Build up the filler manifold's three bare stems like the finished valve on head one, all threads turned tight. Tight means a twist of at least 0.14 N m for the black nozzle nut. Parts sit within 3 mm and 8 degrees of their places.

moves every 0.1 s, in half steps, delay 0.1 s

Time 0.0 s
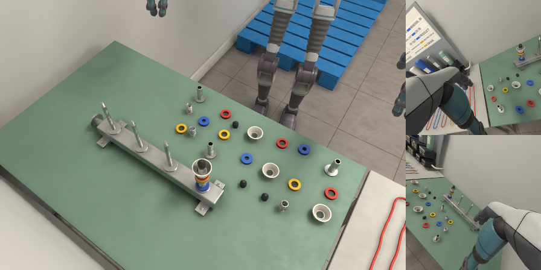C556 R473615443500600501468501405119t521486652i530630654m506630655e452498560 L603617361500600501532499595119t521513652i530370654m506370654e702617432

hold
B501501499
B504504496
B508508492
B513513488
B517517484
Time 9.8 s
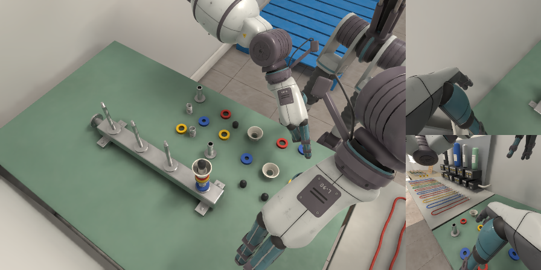C556 R567669368547588496492500400085t521486652i522629653m508554593e470602483 L528618284500600501575499566119t521513652i530370654m506370654e648617295

hold
hold
R500500500500498500500
R500502500
R500508500
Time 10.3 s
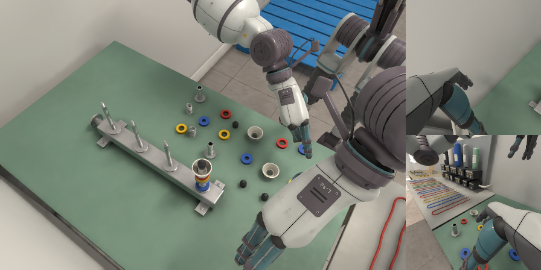C556 R567669368547588497493500400085t521486652i522629653m508554593e470602483 L528617284500600501575499566119t521513652i530370654m506370654e648617295

R500516500
R500522500
R500524500t500501500i499491502
R500524500t500504501i499488502
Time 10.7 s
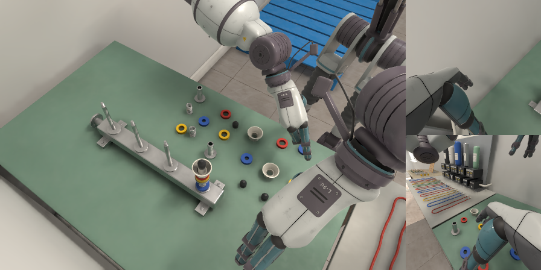C556 R567672368547588497493500400085t521486652i522629653m508554593e470604483 L528617284500600501575499566119t521513652i530370654m506370654e648617295

R500524500t500508501i500487501
R499524502t500510501i500489500
R499524502t500511500i500490500
R498524499t500510500i500490499e503508497
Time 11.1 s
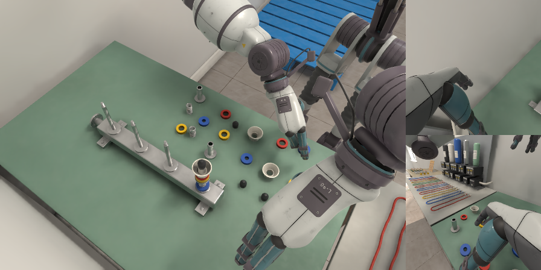C556 R567678368547588497493500400069t522494653i522614654m508554593e471607483 L528617284500600501575499566119t521513652i530370654m506370654e648617295

R500524500t500510500i501489493
R500524500t500510500i502489487
R500522500t500510497i502490484
R500514500t501511491i501497492
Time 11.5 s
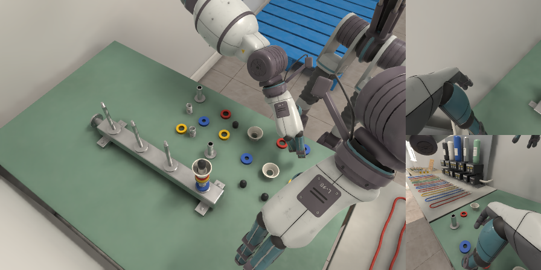C556 R567683368547588497493500400049t522507653i523598647m508554593e472609483 L528618284500600501575499566119t521513652i530370654m506370654e648618295

Rt502511484i501497494
Rt502509483
Rt501504490
Rt499501499
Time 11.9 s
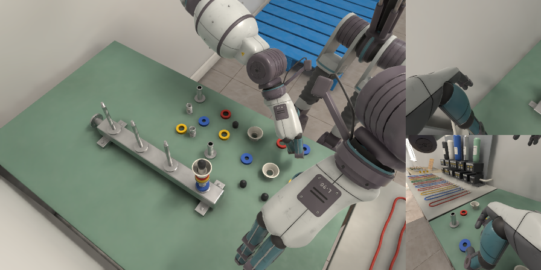C556 R567685368547588497493500400031t524522638i524592636m508554593e473611483 L528617284500600501575499566119t521513652i530370654m506370654e648617295

R510502501t499500500
R521506500t500501500i500499499
R528520498t501505498i501495498m500500498
R530532496t501501498i500501500m500501500
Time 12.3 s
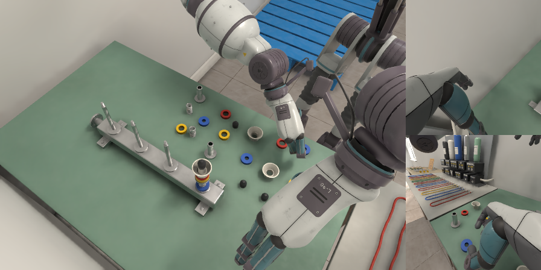C556 R569685368547588497493500400029t523523636i524592635m508554593e473612483 L528617284500600501575499566119t521513652i530370654m506370654e648618295

R521544498i500502501m500500501
R508548500e514526496
R502542501
R500532500
